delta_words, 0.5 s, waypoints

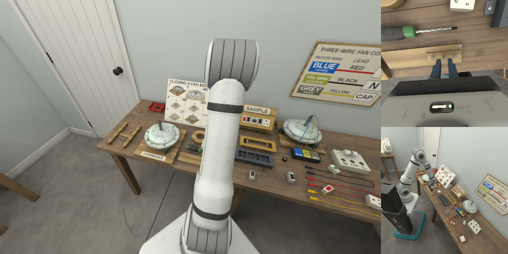R 111 671 472, 0 100 0, 96 0 -29, 16. Base. Head -35 43. Camera 706, 0 68 74, 100 0 0

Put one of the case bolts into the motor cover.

R left 3 down 22 near 3 tipaway 1 ccw 1 B500500500
